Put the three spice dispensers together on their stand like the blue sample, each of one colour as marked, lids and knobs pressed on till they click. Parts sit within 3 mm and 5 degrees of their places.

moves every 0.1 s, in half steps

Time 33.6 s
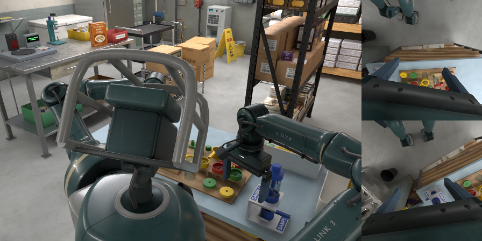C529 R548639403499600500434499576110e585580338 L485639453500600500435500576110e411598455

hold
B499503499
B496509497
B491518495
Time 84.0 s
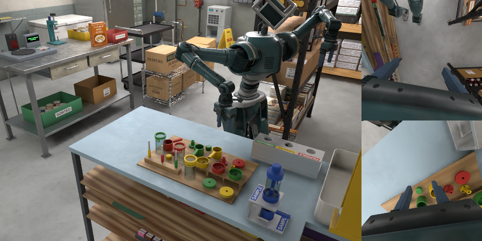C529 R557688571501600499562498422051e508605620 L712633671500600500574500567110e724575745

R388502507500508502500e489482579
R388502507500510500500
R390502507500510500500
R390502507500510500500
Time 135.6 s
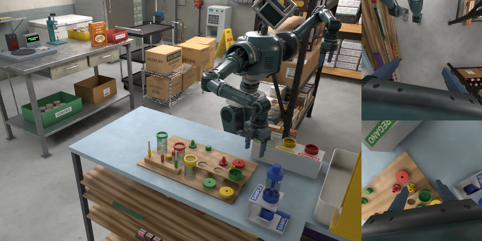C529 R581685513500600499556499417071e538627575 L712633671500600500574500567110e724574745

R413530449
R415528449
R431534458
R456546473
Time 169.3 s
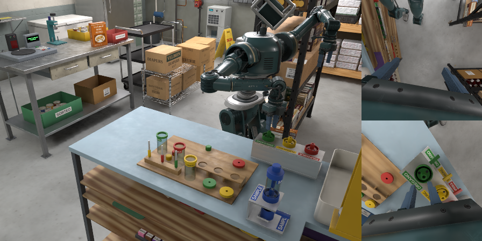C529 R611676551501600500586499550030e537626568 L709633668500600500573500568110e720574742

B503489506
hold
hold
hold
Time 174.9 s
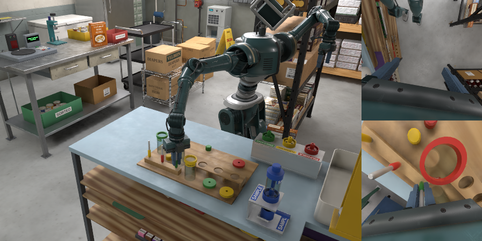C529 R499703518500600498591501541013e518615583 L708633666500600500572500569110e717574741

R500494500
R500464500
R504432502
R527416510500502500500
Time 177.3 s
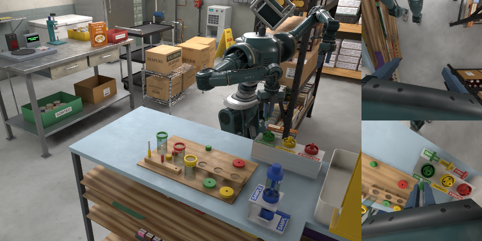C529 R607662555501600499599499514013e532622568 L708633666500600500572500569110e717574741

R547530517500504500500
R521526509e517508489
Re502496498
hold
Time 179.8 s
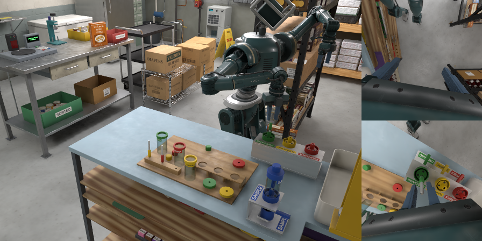C529 R611664556501600500599499514025e538626565 L708633666500600500572500569110e717574741

R478406495
R443430487
R413462481
R397492478
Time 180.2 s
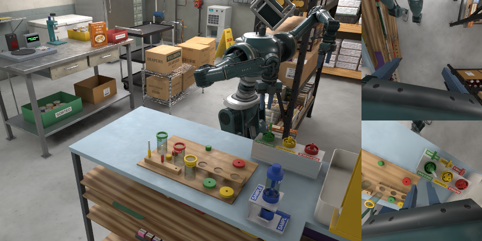C529 R598651554502600500599498514025e530619570 L708633666500600500572500569110e717574741

R392510476500500502500
R392514476e427440592
R392514476e443450590
R392514476e455458585
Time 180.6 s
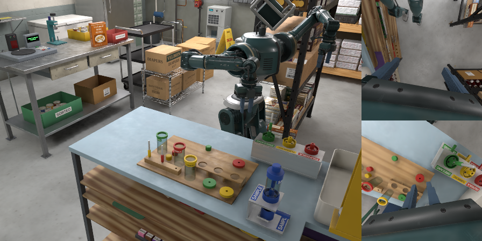C529 R574654548501600500599499513025e514607589 L708633666500600500572500569110e717574741

R392516476e466470574
R392516476
R392518474
R392520474
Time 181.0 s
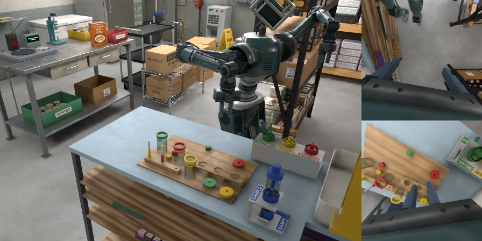C529 R551657543501600500599499513025e508601603 L708633666500600500572500569110e717574741

R394522476
R396526476
R396528476
R396528476e494512508
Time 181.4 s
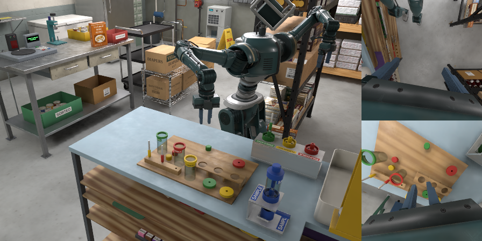C529 R528663538501600500599499513025e506600609 L708633666500600500572500569110e717574741

R396530476
R396530476
R396530476
R398530474498498500500
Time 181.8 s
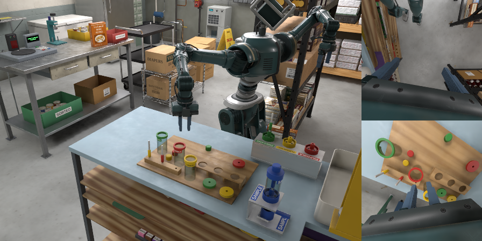C529 R505669533501600499599499513025e506603608 L708633666500600500572500569110e717574741

R398530474
R398530474
R415536479
R445546485
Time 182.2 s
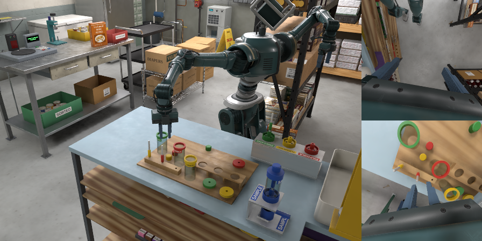C529 R486676529501600499599499514025e508608600 L708633666500600500572500569110e717574741

R473540492
R492520494
R500504498
hold
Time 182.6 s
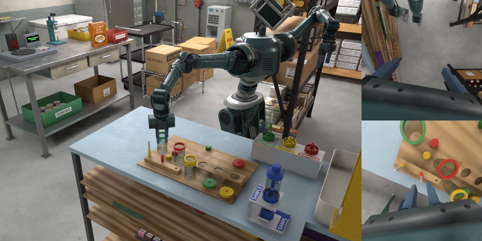C529 R483681528501600498599499514025e509611597 L708633666500600500572500569110e717574741

hold
R500512500
R500526502500500502500
R500540500
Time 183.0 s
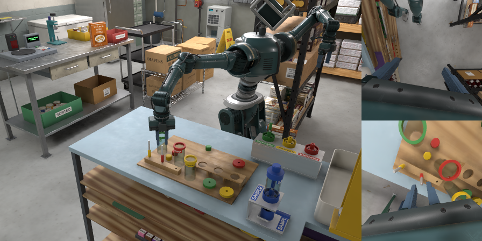C529 R483685528500600499599500514025e509612596 L708633666500600500572500569110e717574741

R500550500
R500556500
R500556500
R500556500
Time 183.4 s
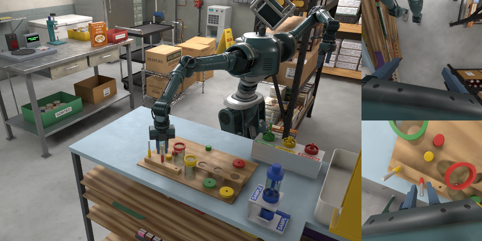C529 R483697528500600499599500514025e511615593 L708633666500600500572500569110e717574741

R502552498
R500534500
R500516500
R500506500
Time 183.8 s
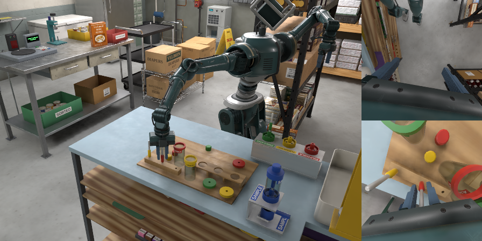C529 R483703528500600499599501514025e512618591 L708633666500600500572500569110e717574741

hold
R500500500
R500500500500500500497
hold
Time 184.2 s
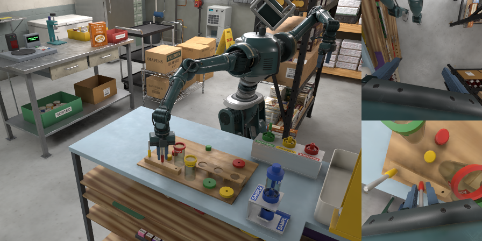C529 R483703528500600499599501514022e512618590 L708633666500600500572500569110e717574741

R500500500500500500497
hold
R500500500500500500497
hold
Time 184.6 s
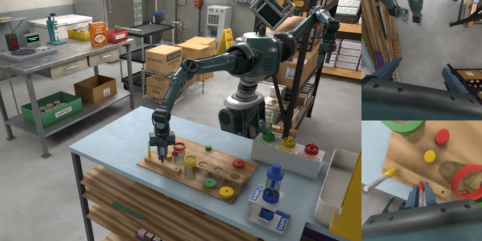C529 R483703528500600499599501514016e512618590 L708633666500600500572500569110e717574741

R500500500500500500497
hold
R500500500500500500497
hold
R500494500
R500466500
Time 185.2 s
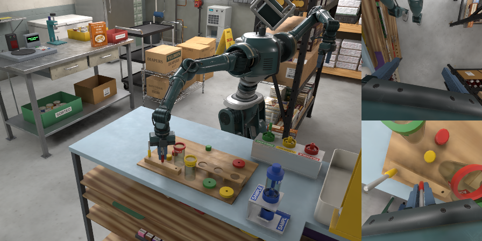C529 R483703528500600499599501514013e512618591 L708633666500600500572500569110e717574741

R502434502
R510410501
R522400501
R542402501
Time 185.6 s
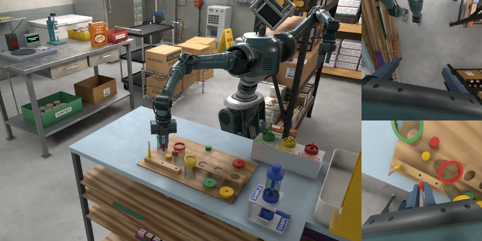C529 R485685528500600498599501514013e509611597 L708633666500600500572500569110e717574741

R562414500
R582436501
R598460502
R608478502
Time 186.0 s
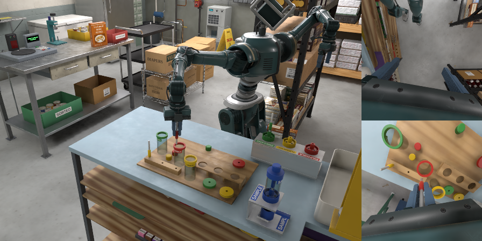C529 R499672528499600498599501514013e508605603 L708633666500600500572500569110e717574741

R610488501
R610494503
R612494503e505508484
R610494501
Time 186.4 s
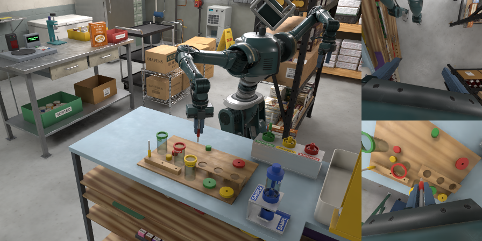C529 R526669529500600499599501514013e508604601 L708633666500600500572500569110e717574741

R610492501
R610494501
R612494501
R610492501500502500500
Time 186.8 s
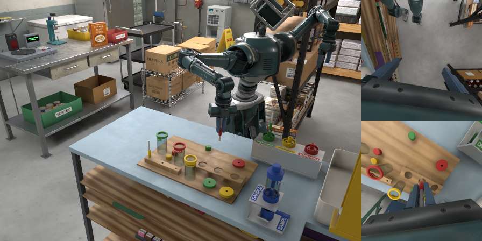C529 R550667529500600499599500514013e512607593 L708633666500600500572500569110e717574741

R610492501
R610494501
R610494501
R610492501
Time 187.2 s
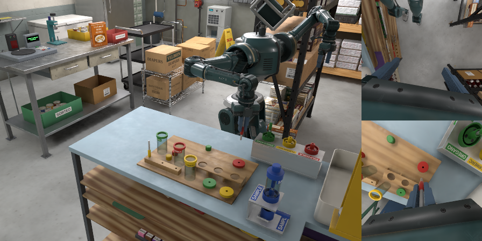C529 R574666529500600499599501513013e520613580 L708633666500600500572500569110e717574741

R610492501
R610492501
R610492499
R610492499e585530443
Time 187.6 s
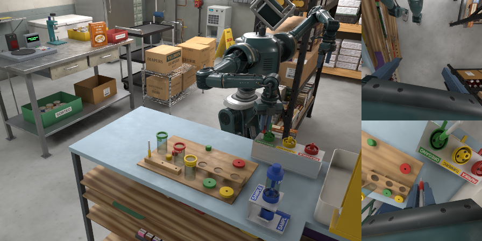C529 R595665530500600499599500513013e535622566 L708633666500600500572500569110e717574741

R612494501
R610492501
R610494503
R610494501
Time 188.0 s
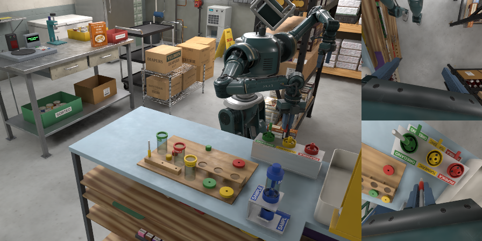C529 R619663530500600500599500513013e555627557 L708633666500600500572500569110e717574741

R610494501
R610496501
R606502502e594484490
R584516501e572482496
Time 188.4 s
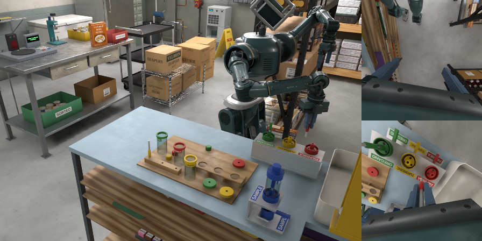C529 R646663530499600500599501513013e578627553 L708633666500600500572500569110e717574741

R558526501e548500501
R528522500
R508508500500500498500
hold
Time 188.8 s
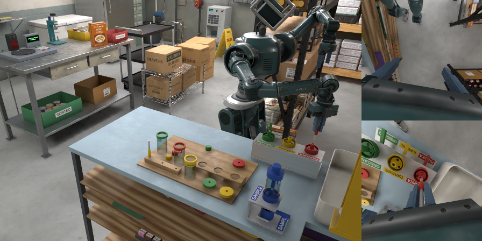C529 R654666530500600500599500513013e585627553 L708633666500600500572500569110e717574741

hold
R496510496500500498500
R494522492
R496524494500500498500
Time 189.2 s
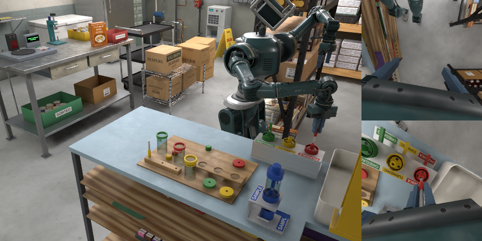C529 R653669530501600500599499513013e583629553 L708633666500600500572500569110e717574741

R498518498
R500518500
R500522500
R500522500
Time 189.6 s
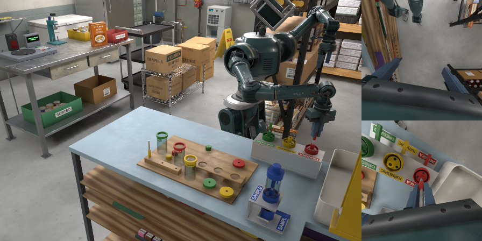C529 R653673529501600500599499513013e583631553 L708633666500600500572500569110e717574741

R500520500
R500514500
hold
hold
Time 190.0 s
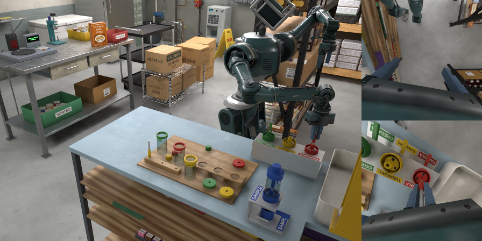C529 R653676529501600500599499513013e582632554 L708633666500600500572500569110e717574741

R500502500502500500512
hold
R500500500500500500500
hold
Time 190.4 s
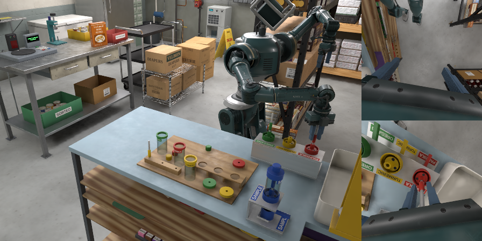C529 R653676529501600500599499513025e582632554 L708633666500600500572500569110e717574741

R500480500
R500448500
R500416500
R496398500e506452496
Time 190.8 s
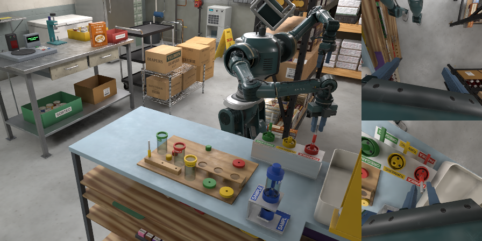C529 R653663529502600500599498513025e583628553 L708633666500600500572500569110e717574741

R474404502e482442495
R436430502e440446496
R404464504e406466506
R390490505
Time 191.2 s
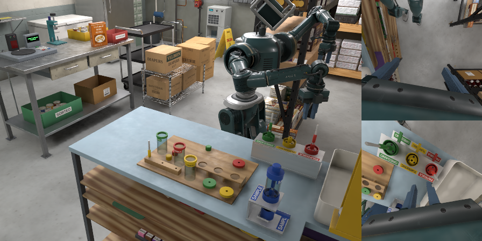C529 R641651530502600500599498513025e572618553 L708633666500600500572500569110e717574741

R386506505500500502500
R386512505
R386512505
R386510505
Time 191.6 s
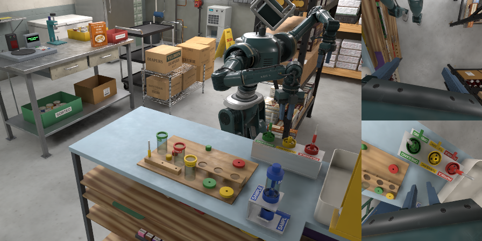C529 R613653531501600499599499513025e549619558 L708633666500600500572500569110e717574741

R386510507
R388510507
R388510505
R386510505
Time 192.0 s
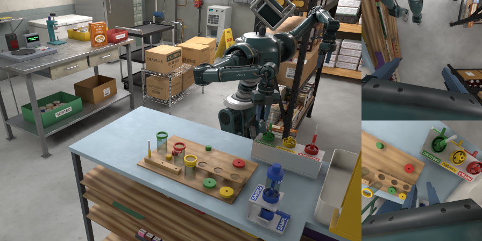C529 R592654532501600499599499513025e529618570 L708633666500600500572500569110e717574741

R386512505
R386512505
R388512505
R388514507
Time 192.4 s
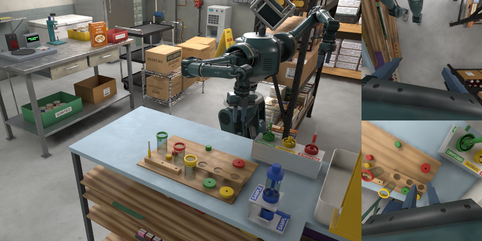C529 R564657533501600499599499513025e515614586 L708633666500600500572500569110e717574741

R388518505e460494568
R388520505
R390520505
R390522505500502502500
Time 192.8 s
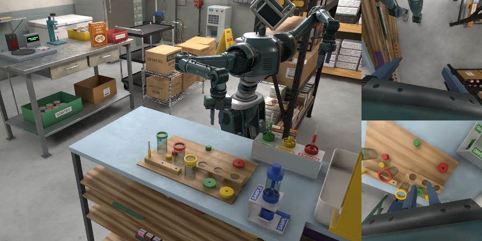C529 R540662534501600499599499513025e507613601 L708633666500600500572500569110e717574741

R388522505
R388520505
R388520505e490506533
R390522505
